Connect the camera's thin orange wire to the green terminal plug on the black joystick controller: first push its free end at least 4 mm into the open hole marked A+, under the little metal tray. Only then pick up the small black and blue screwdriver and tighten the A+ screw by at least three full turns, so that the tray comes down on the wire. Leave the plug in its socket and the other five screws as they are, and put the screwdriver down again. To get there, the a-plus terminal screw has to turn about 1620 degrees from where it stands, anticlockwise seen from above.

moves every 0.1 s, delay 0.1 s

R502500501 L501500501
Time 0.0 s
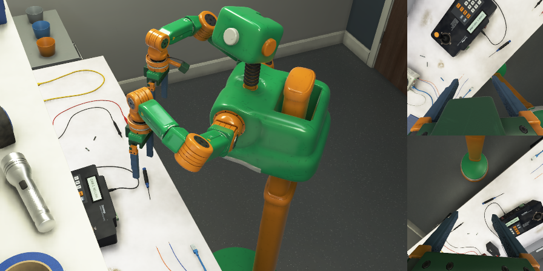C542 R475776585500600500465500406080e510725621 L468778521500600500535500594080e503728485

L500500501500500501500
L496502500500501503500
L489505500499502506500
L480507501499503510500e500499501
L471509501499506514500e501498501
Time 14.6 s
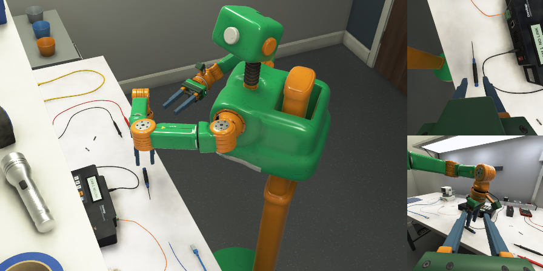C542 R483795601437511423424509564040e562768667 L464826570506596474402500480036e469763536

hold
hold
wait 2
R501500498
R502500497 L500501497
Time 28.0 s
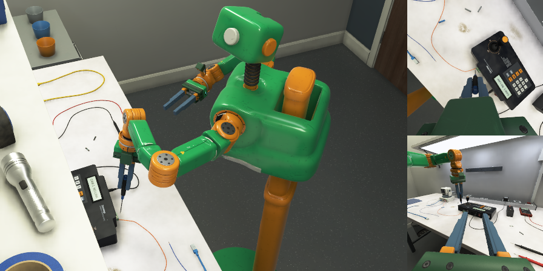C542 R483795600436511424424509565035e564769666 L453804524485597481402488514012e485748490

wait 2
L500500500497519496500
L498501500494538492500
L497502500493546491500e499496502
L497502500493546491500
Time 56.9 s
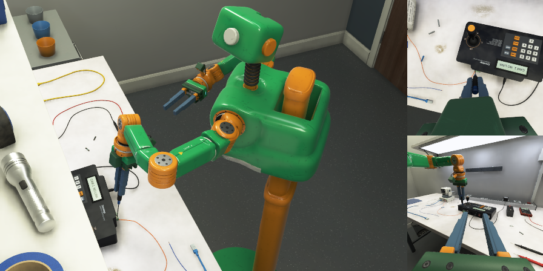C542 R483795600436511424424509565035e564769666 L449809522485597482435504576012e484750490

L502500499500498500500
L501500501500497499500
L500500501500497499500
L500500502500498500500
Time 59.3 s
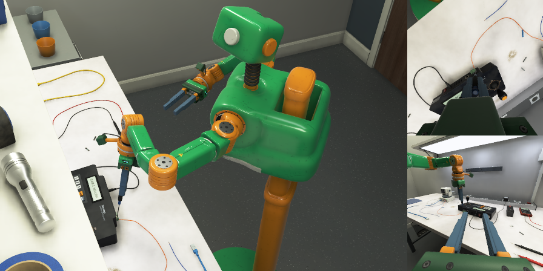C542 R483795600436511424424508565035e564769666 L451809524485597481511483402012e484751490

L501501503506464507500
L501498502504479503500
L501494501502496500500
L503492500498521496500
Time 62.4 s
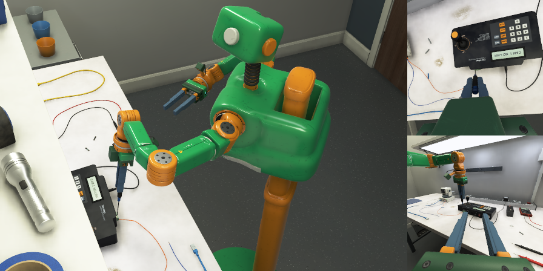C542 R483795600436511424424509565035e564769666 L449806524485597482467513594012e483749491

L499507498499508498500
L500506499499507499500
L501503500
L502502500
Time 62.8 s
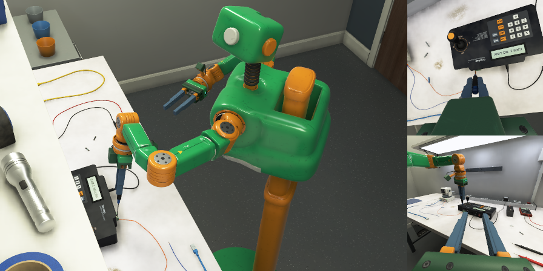C542 R483795600436511424424509565035e564769666 L448808523485597482476514596012e483750491

L503501500
L503501499
L502501498
L501501498500499499500
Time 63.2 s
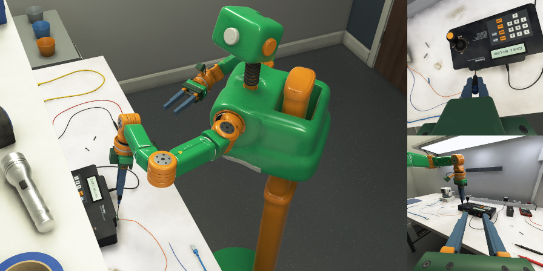C542 R483795600436511424424509565035e564769666 L449809523485597482475514596012e484750490

L501500499500498499500
L501500500500497500500
L501500501
L501500502501498500500
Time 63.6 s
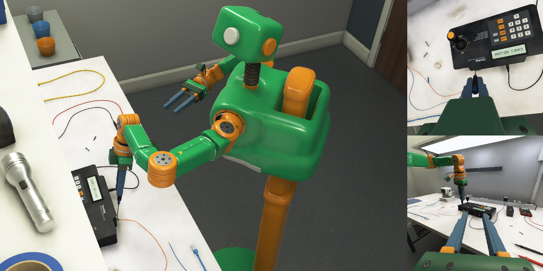C542 R483795600436511424424509565035e564769666 L449809523485597482473514595012e483750491

L501500503501497500500
hold
L501501502501498500500
L501501500502497501500
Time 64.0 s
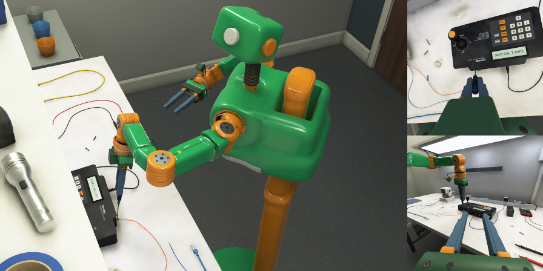C542 R483795600436511424424509565035e564769666 L448809523486597481470514594012e483750492

L502501499502494501500
L502501499503486503500
L502501499505476504500
L502501498507464507500
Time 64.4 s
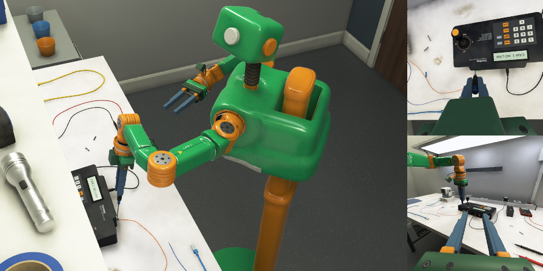C542 R483795600436511424424509565035e564769666 L449809523485597481455510589012e483750491

L503501498508455509500
L503501499508451509500
L503501499508450509500
L504501499509450509500
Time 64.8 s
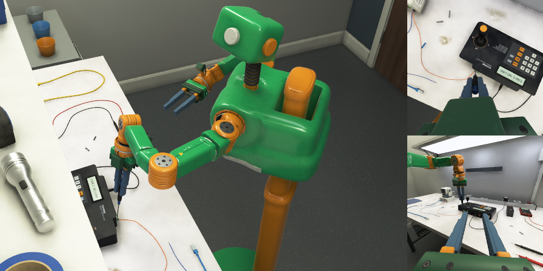C542 R483795600436511424424509565035e564769666 L449809522485597481410495543012e484751490

L504501500509451510500e502497499
L504502500508450510500
L504502501509450509500
L503502501509450509500
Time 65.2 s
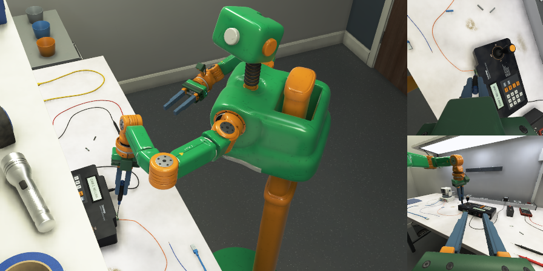C542 R483795600436511424424508565035e564769666 L450809522485597481407480471012e484751490

L503502502509451509500
L503502502508450510500
L503502503508451510500
L502501502508457508500
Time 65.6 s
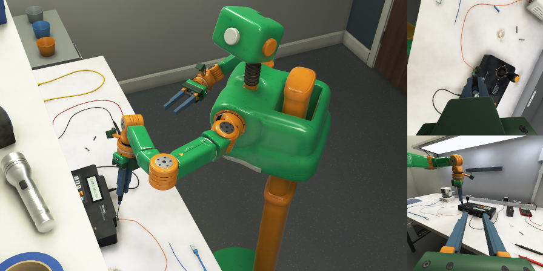C542 R483795600436511424424509565035e564769666 L451809523485597481454476415012e484751490

L502501502507465506500
L502501501505479504500
L502501501502492501500
hold
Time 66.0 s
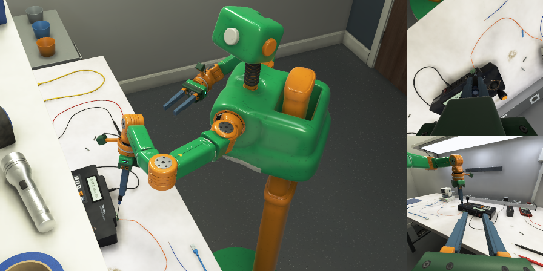C542 R483795600436511424424509565035e564769666 L451809523485597481495481402012e484752490

hold
hold
L501501501504480503500
L501501502507459508500e499499501
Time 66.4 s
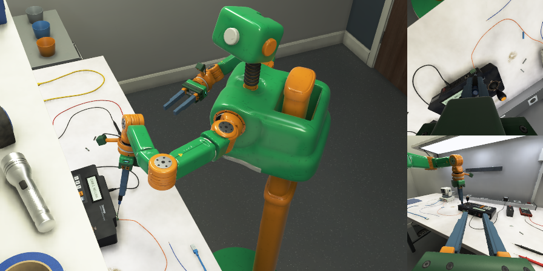C542 R483795600436511424424509565035e564769666 L451809524485597481499481402012e484752490

L501501503509450510500
L500501503509451509500
L500501502508456508500
L500501502506464507500
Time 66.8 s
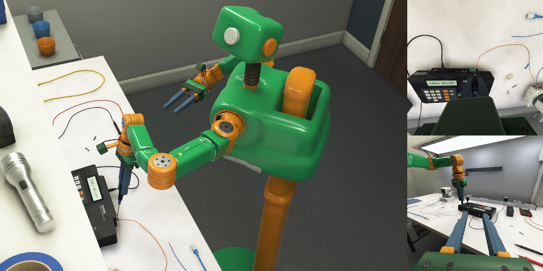C542 R483795600436511424424509565035e564769666 L451809524485597481565495424012e483752491

L501498502504479504500
L502495501502496500500
L503492501498521495500e501494500
L504493500494543492500
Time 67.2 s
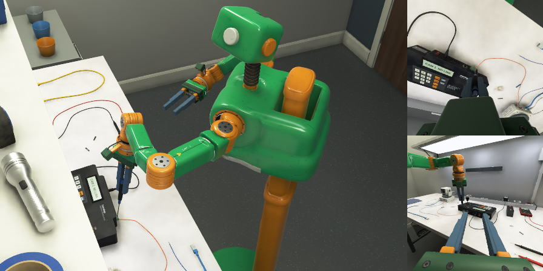C542 R483795600436511424424509565035e564769666 L451808525486597482579500439012e483751491

L503496499492553490500
L502499497491554489500
L501500497491554489500
L500499497492555490500
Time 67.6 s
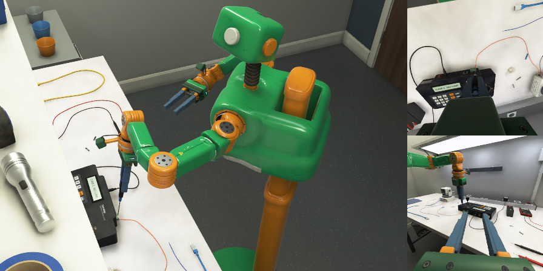C542 R483795600436511424424509565035e564769666 L452807524486597482514484402012e484751490

L500498497492555490500
L501498497491555489500
L500499498491555489500e500496501
L499499499492555489500
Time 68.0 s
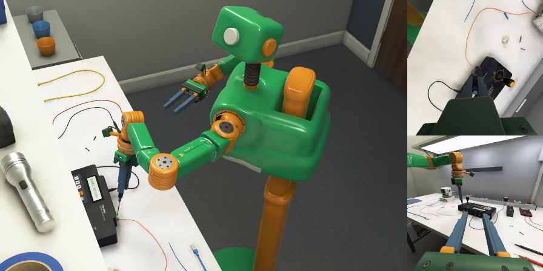C542 R483795600436511424424509565035e564769666 L452806523485597482437477426012e484750490

L498499499492555489500
L499499499491554489500
L499499499491554489500
L499499500492554489500
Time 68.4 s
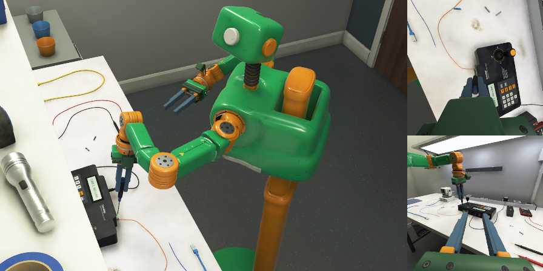C542 R483795600436511424424509565035e564769666 L450806523485597482401485498012e484750490

L498499501492553490500
L499499501493548491500
L500499501495529494500
L501500500498511498500
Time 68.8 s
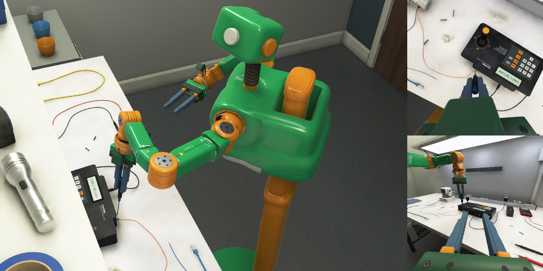C542 R483795600436511424424509565035e564769666 L449806523485597482424500565012e484750490

L501500500
hold
hold
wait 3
L500503499499503499500
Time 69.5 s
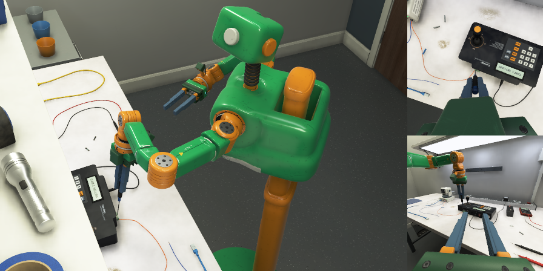C542 R483795600436511424424509565035e564769666 L449806523485597482426501568012e484750490

L499506497499505499500
L499506498
L501504500
L502502501
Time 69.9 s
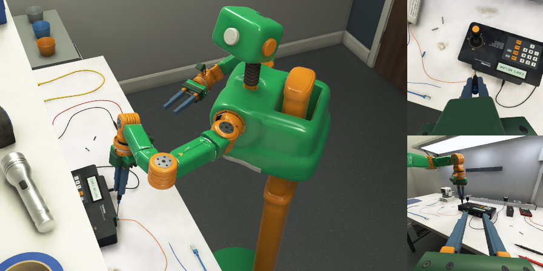C542 R483795600436511424424509565035e564769666 L449808522485597482429503571012e484751490

L503501501
L503501500
L503501498
hold
